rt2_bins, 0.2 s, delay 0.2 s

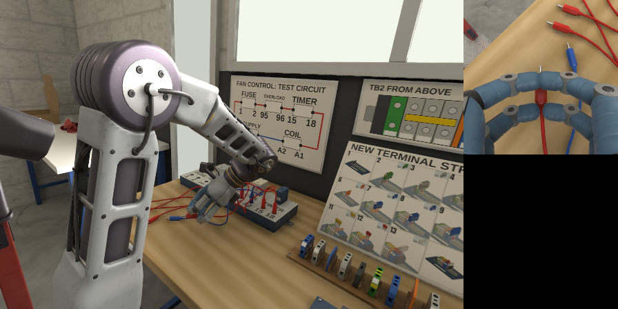R 624 145 865, -43 52 -74, 77 63 0, 0, tips 18 -6 132, 18 4 132, -18 9 130, -18 -9 130. Base. Camera 247 -312 1246, 72 62 -32, 66 -75 5

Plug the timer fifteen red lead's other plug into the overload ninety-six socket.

0 138 141 139 95 106 108 255 128 129 127 128 126 127 128 126 127 128 130 127 128 128 128
